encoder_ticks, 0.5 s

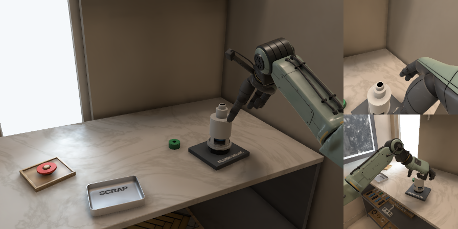R joints 0 -2 118 -19 -76 62, 586 -41 179, 34 23 -91, 56 -83 0, 111, tips 19 -9 148, 31 122 150, 8 121 150, -14 48 80. Torso joints 694. Base. Camera -132 484 550, 84 -35 -41, -38 -92 1
2049,2020,3386,1831,1181,2753,111,19,-9,148,31,122,150,8,121,150,-14,48,80,694,0,0,2048

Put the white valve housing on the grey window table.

2020,2049,3302,1806,1222,2797,95,19,1,148,31,112,150,8,113,150,-14,48,80,694,0,0,2048
